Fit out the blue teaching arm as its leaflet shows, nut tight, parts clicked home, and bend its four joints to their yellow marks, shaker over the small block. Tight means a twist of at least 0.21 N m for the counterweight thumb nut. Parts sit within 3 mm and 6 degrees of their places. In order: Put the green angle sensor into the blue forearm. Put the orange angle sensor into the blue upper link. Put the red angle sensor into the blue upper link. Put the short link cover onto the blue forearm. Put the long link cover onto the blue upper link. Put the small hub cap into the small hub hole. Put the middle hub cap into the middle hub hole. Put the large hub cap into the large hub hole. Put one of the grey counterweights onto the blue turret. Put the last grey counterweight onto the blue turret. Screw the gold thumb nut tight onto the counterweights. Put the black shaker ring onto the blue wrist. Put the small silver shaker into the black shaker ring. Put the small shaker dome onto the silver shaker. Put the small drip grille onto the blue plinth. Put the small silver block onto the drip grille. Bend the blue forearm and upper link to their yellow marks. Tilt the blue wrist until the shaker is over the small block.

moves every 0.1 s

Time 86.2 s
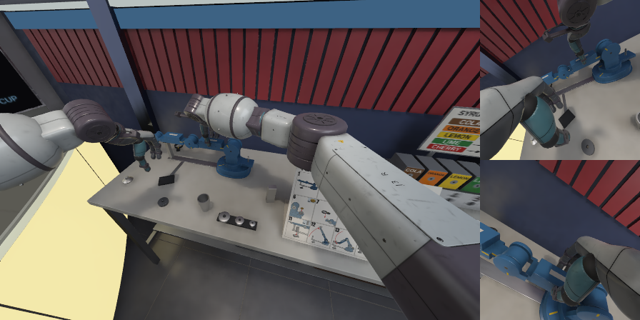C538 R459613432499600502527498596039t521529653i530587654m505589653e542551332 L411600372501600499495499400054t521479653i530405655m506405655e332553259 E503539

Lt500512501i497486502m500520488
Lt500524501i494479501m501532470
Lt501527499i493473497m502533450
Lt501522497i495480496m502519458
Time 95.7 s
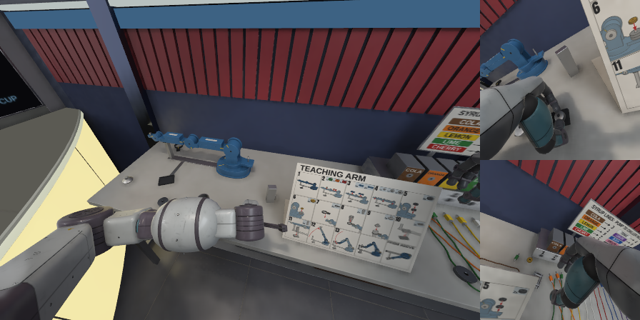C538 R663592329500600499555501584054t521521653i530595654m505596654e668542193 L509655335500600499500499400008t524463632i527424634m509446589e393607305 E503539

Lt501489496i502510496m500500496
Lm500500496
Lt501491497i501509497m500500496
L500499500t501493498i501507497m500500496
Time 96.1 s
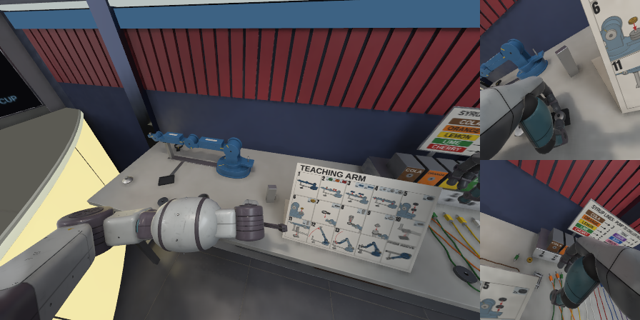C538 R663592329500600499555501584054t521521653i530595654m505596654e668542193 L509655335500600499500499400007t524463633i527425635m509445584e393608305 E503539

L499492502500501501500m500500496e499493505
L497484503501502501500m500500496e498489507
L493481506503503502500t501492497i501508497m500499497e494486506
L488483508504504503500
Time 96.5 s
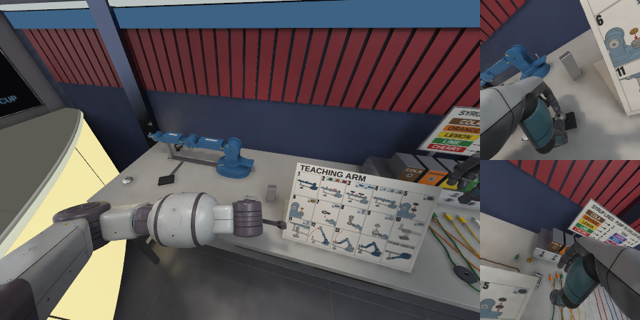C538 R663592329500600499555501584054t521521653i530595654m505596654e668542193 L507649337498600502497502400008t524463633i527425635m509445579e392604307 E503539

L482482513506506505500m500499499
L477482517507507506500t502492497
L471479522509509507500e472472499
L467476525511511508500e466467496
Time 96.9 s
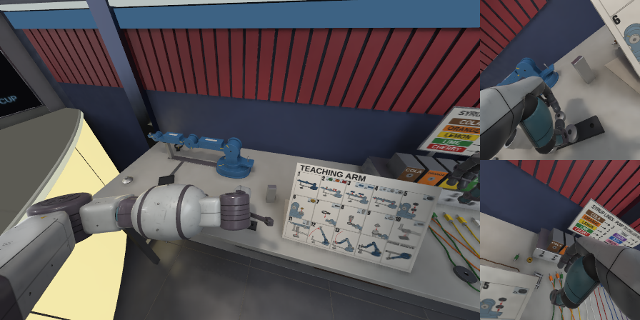C538 R663592329500600499555501584054t521521653i530595654m505596654e668542193 L497641345490599514485512402008t525463633i526425635m509444579e384595307 E503539

L464475527512512509500t501491496i502509496e463466492
L463477527512513510500t501489496i502510495e463468487
L462479528512512509500e462470483
L462481528513512509500e462472479
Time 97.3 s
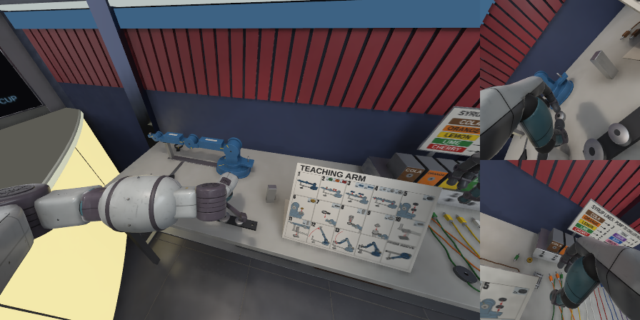C538 R663592329500600499555501584054t521521653i530595654m505596654e668541193 L481632357481592533466525410008t524463633i527425635m509444579e369582302 E503539

L461485528512512509500e463474475
L460487529512513509500e464476471
L459491530512513509500e465478469
L459493530513512509500e468481468
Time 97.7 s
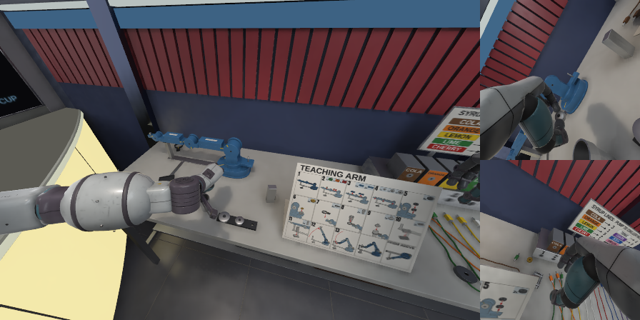C538 R663592329500600499555501584054t521521653i530595654m505596654e668541193 L464626370477582552446534423008t524463633i527425635m509444579e354571291 E503539

L458495531513512508500e471483467
L457498531512512508500e474486467
R500501500 L456500531512513509500e477489469
L456499532512513509500e480490471
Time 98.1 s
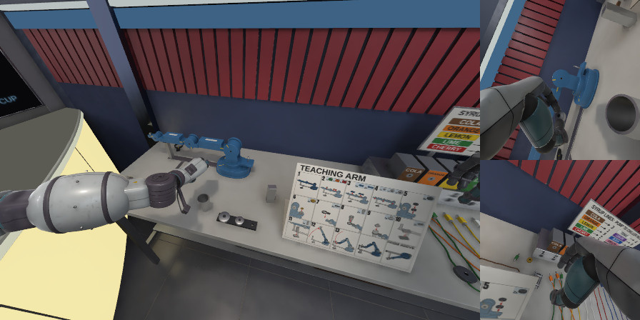C538 R663592329500600499555501584054t521521653i530595654m505596654e668541193 L447624384478568569429538440008t524463633i527425635m509444579e344565279 E503539

L456500532512513509500e484493474
L456499533513512508500e488497477
L456500532513512508500e490501479
L458500531512512508500e493506482
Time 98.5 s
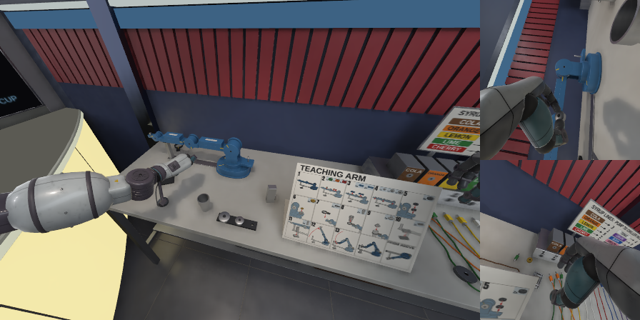C538 R663592329500600499555501584054t521521653i530595654m505596654e668542193 L429623397484552584416537461008t524463633i527425635m509444579e338563269 E503539

L465501525509510507500e496509487
L473501520507508506500e498512490
L479501516507507505500e500515492
L479499516507506504500e501518491
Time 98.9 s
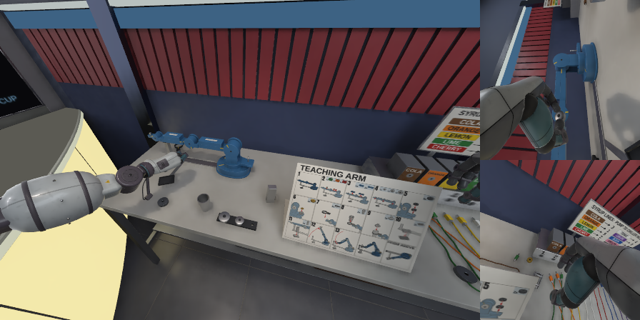C538 R663592329500600499555501584054t521521653i530595654m505596654e668542193 L419623406490542590409533475008t524463633i527425635m509444579e337568264 E503539

L481499514505505504500e502517493
L483500512504504503500e501511496
L486499511505503503500
L486500511505503503500t502490496i501509495
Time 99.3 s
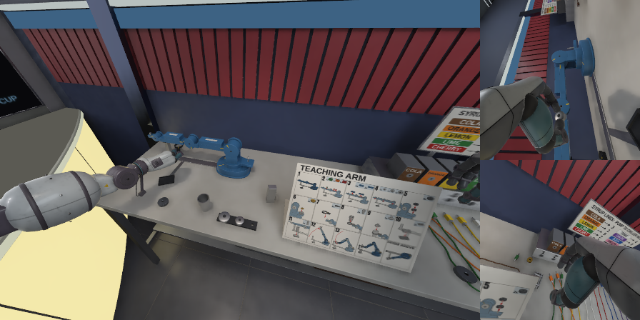C538 R663592329500600499555501584054t521521653i530595654m505596654e669542193 L412623411493536593406530481008t524463633i527425635m509444579e337572263 E503539

L486499511505504503500t502494498i501506497
L486500510504504503500t502495498i501504498
L480499515505506505500t501495498
L472499521507508506500
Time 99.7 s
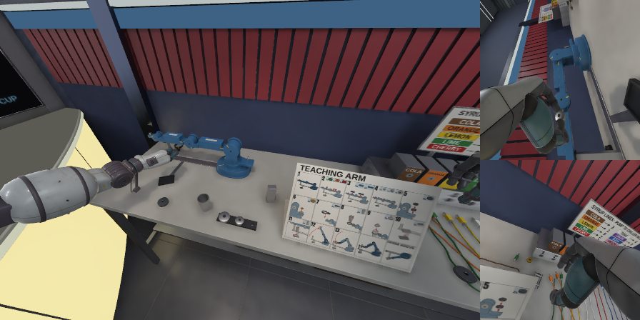C538 R663592329500600499555501584054t521521653i530595654m505596654e668542193 L404622417498528596404525490009t525463633i527424635m509444579e338567267 E503539

L464499527510510507500i501506498
L460501530511511509500t500494498e513488529
L458501532511512510500i501506497e518488537
L458499533511511509500t501493497i501507497e524488543
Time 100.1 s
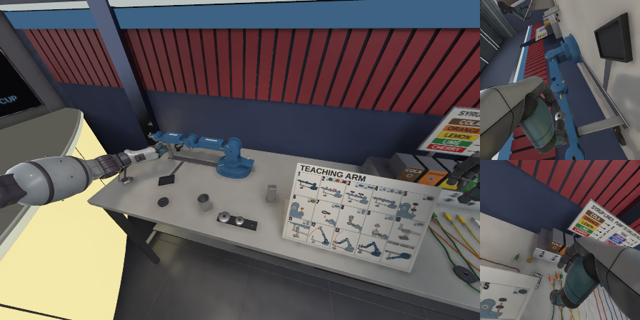C538 R663592329500600499555501584054t521521653i530595654m505596654e669541193 L388621429512514598401514510009t525463633i527425635m509444579e343561279 E503539

L461500531510510508500t501491496i501508496e529493545
L468497527509508507500t501490496i501509496e529499540
L476498521507506506500t501489496i502510495e527506532
L484500516505503504500
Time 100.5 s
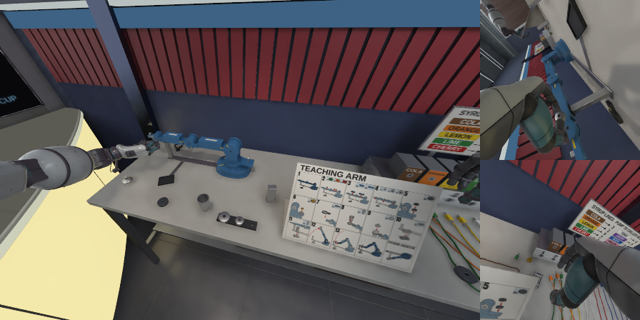C538 R663592329500600499555501584054t521521653i530595654m505596654e668542193 L376620439523504597403502523008t525463633i527425635m509444579e354561295 E503539

L490499514504501502500
L496502512502500501500
L499500512
L501499508
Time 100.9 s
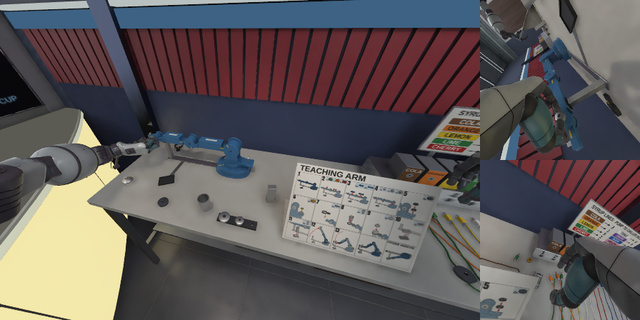C538 R663592329500600499555501584054t521521653i530595654m505596654e669542193 L374619444524502597403500524008t525463633i527425635m509444579e362564302 E503539

L501501503
hold
hold
hold
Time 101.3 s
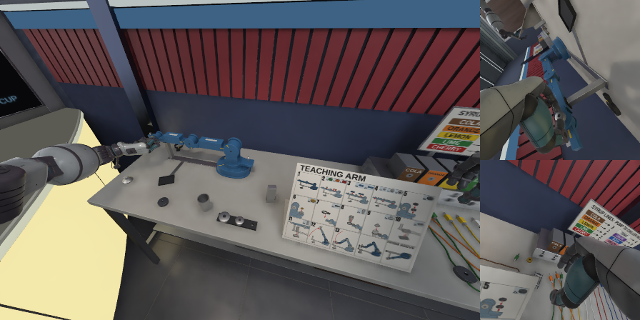C538 R663592329500600499555501584054t521521653i530595654m505596654e669542193 L374620444524502597403501524008t525463633i527425635m509444579e362565303 E503539

L501499502
L502499504
L502499505
L502500504
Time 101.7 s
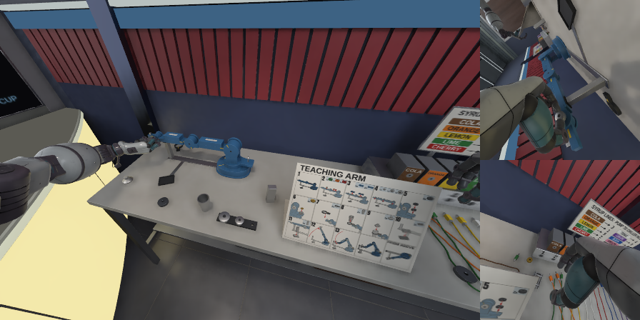C538 R663592329500600499555501584054t521521653i530595654m505596654e668542193 L375619446524502597403500524008t525463633i527425635m509444579e363565304 E503539

L501500504
L501500503
L501501502
hold
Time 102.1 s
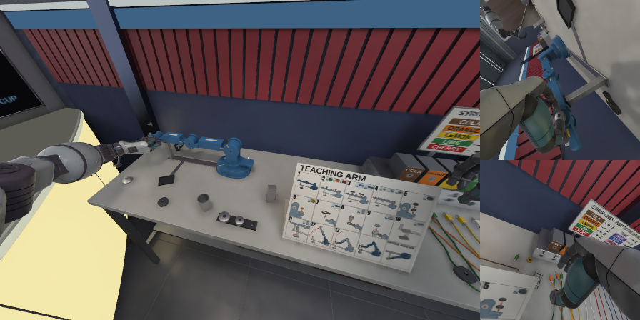C538 R663592329500600499555501584054t521521653i530595654m505596654e669542193 L375619447524502597403500524008t525463633i527425635m509444579e365566305 E503539

hold
hold
L501500502t501492497i501508496
L501500503t501493497
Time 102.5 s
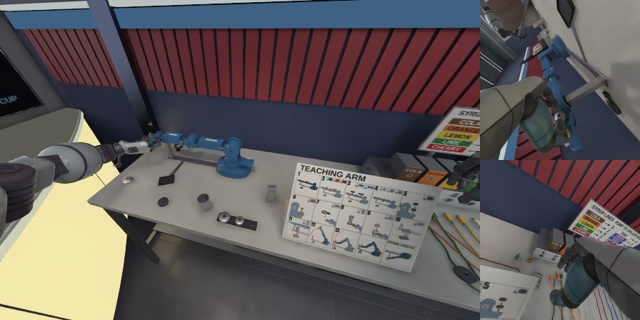C538 R663592329500600499555501584054t521521653i530595654m505596654e669542193 L375619447524502597403500524008t525463633i526425635m509444579e365566305 E503539

L501500504t501492497
L501500505t501490497i502510496
L501500506t501488496i502511495
L502500507t502487495i503513493
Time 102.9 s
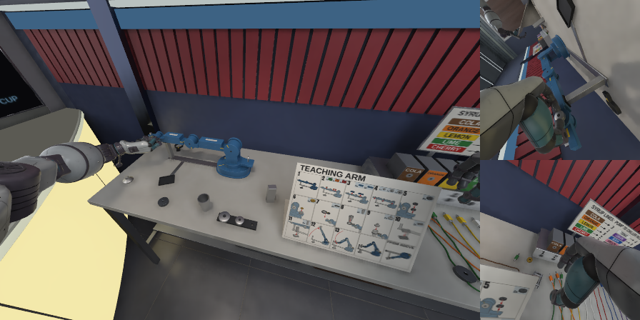C538 R663592329500600499555501584054t521521653i530595654m505596654e668542194 L375619448524502597403500524008t525463632i527424635m509444579e366567306 E503539

L502501508t502485494i503515492
L503501509t502483494i503517492
L503501510
L503501511t502483493
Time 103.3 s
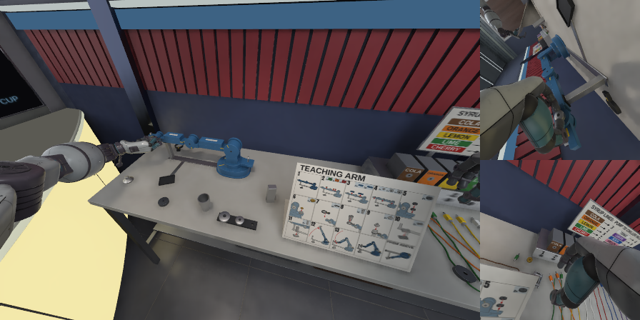C538 R663592329500600499555501584054t521521653i530595654m505596654e669542194 L376619449524502597403500524008t524462632i527424635m509444579e367567308 E503539

L500502502
L501501502
hold
hold
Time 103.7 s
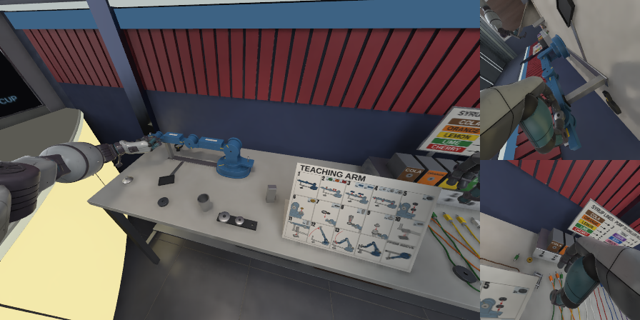C538 R663592329500600499555501584054t521521653i530595654m505596654e669542194 L375619448524502597403501524008t524462632i526424635m509444579e366567306 E503539

hold
hold
L500501501
hold
hold
hold
L500501501
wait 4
Lt501490497i502510496
L501501502t500499500i500501500
Lt500501500i500499500
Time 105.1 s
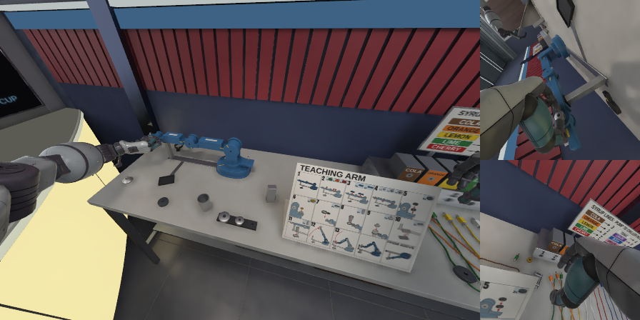C538 R663592329500600499555501584054t521521653i530595654m505596654e668542193 L375619448524502597403501524009t524463633i526424636m509444579e366567306 E503539

hold
Lt500501500i500499500
L501500502t500502500
Lt500505501i499497500
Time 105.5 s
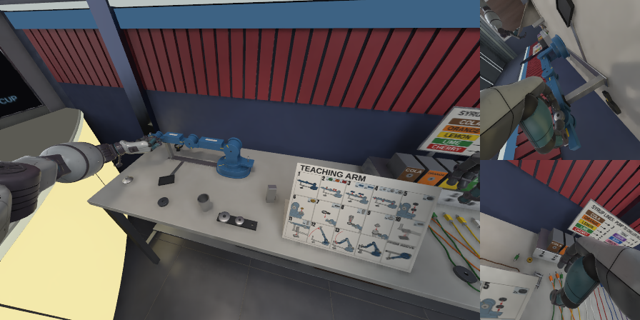C538 R663592329500600499555501584054t521521653i530595654m505596654e669542193 L375619448524502597403500524011t524465632i526422635m509444579e366567306 E503539

Lt500505500i499496500
Li499495501
Lt500499500
Lt500497500
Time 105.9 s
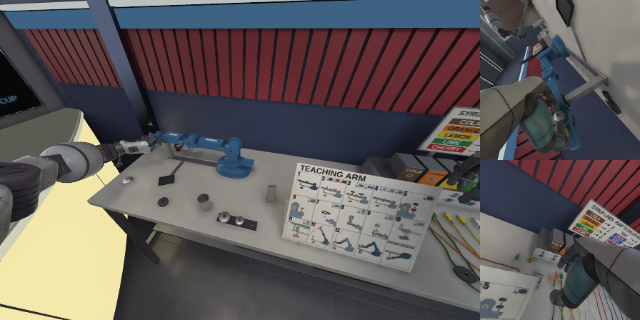C538 R663592329500600499555501584054t521521653i530595654m505596654e669542193 L375619448524502597403500524016t524468633i526420634m509444579e367567306 E503539

Le503497504
hold
L501499501
L500499497t501503500i499492501m500501505
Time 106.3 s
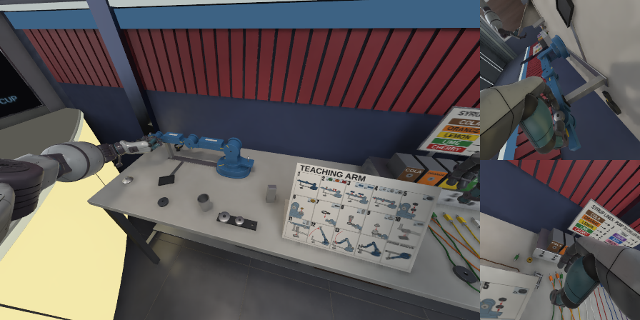C538 R663592329500600499555501584054t521521653i530595654m505596654e668542193 L375620448524502597403500524014t524466632i526419635m509444579e367566307 E503539

L500498489501499499500t500507501i498487501m500500507
L501496482503497498500t500510501i498488500m500500507
L504492479505494497500i500495499m500500507
L510489481507492496500i500500499m500501506
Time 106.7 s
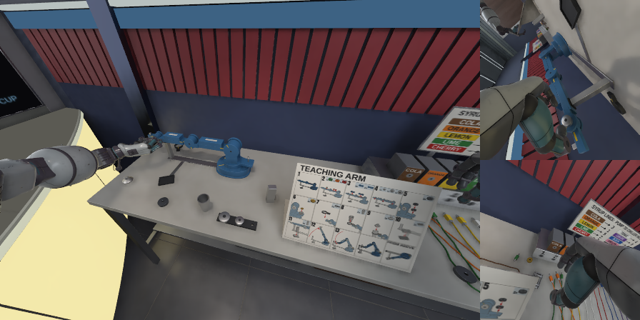C538 R663592329500600499555501584054t521521653i530595654m505596654e669542193 L377617441518496598402503518030t524476633i524406635m509445589e357562298 E503539

L517486483509490494500m500501505
L521485484511488493500i500501500
L522483484512487493500m500500502
L522482484512487492500
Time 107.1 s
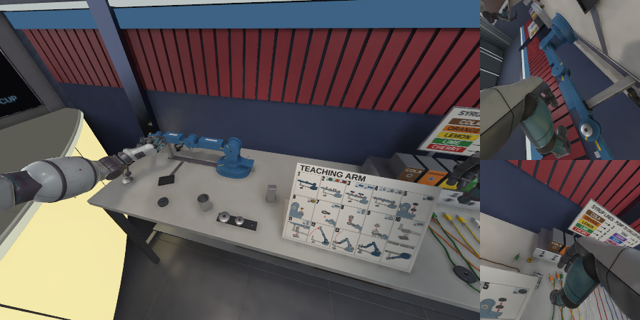C538 R663592329499600499555501584054t521521653i530595654m505596654e668542193 L384610435499481598401510501030t524477633i524407635m509446593e347563285 E503539

L522481484512486492500
L523482485512486492500
L524482485513486492500e500515493
L526483484512485492500
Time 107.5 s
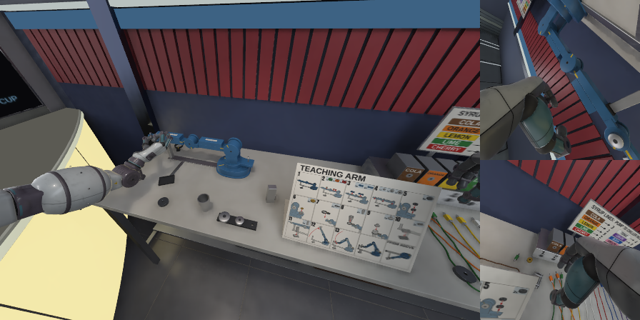C538 R663592329500600499555501584054t521521653i530595654m505596654e669542193 L393602428477466591404523485030t524477633i524407635m509446593e345569280 E503539

L527484483510484492500
L529485481508482492500
L532486478505481493500
L534490477501481494500e510515508
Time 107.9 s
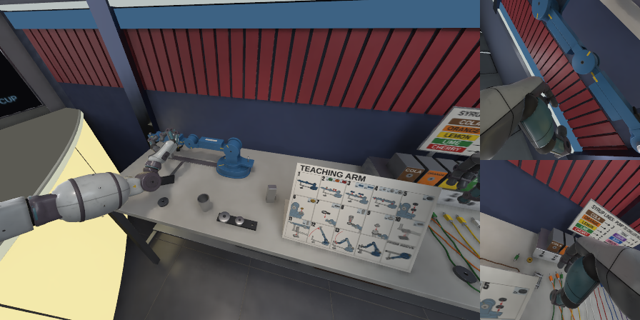C538 R663592329500600499555501584054t521521653i530595654m505596654e669542193 L405596420453463580413534464030t524477633i524407635m509446593e347576279 E503539

L535494476497481495500e511513510
L535498476493482496500e512513511
L534502477489484498500e513512512
L531505478486486499500e513509513
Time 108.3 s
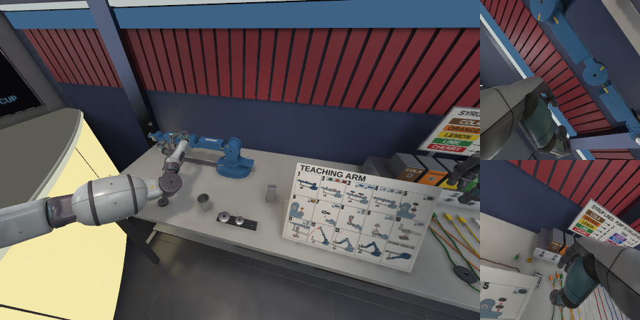C538 R663592329500600499555501584054t521521653i530595654m505596654e668542193 L418595409434473570425531441030t524477633i524407635m509446593e351580283 E503539

L528508480484487499500e514508514
L526510481483488499500e515507515
L525511483482490499500
L524511484482491498500
